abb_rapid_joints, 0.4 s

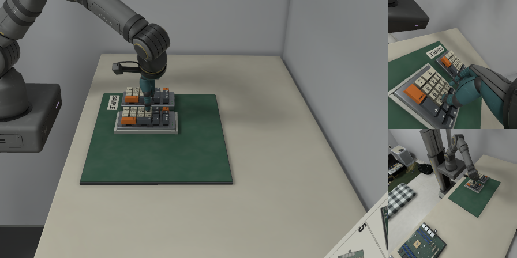R joints 7 32 -26 86 41 87 -132, 454 -104 58, 0 -6 -100, -1 100 -6, 15, tips 13 22 104, 12 61 106, 5 36 62. Torso joints 424. Base. Camera 507 -1230 607, 5 88 -48, 100 -4 3
MoveAbsJ [6.9,32.0,-25.7,85.8,41.2,87.0,-132.1], vmax, fine, tool0;
g_MoveTo 14.5;
Set_thumb [12.7,21.5,104.4];
Set_index [12.5,61.1,106.5];
Set_middle [4.8,36.2,61.8];
Set_torso [423.9];
Set_base [0.0,0.0,0.0];

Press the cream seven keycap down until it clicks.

MoveAbsJ [7.3,32.1,-25.6,85.1,41.5,87.9,-131.9], vmax, fine, tool0;
g_MoveTo 12.5;
Set_thumb [12.5,21.1,104.4];
Set_index [12.4,58.1,105.5];
Set_middle [4.7,36.2,61.9];
Set_base [0.0,0.1,0.0];
